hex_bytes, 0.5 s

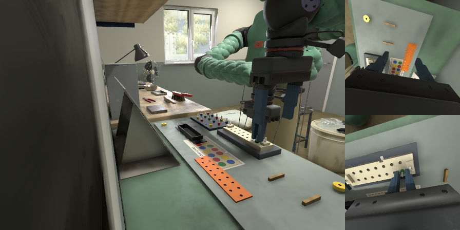R 290 268 572, 0 100 1, 36 1 -93, 15. L 215 122 365, 0 100 0, -93 0 -35, 72. Base. Camera 1193, -1 30 95, 100 3 0

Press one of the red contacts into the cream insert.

8087EA741800800800E267FB7FA7F880080080058E800800800
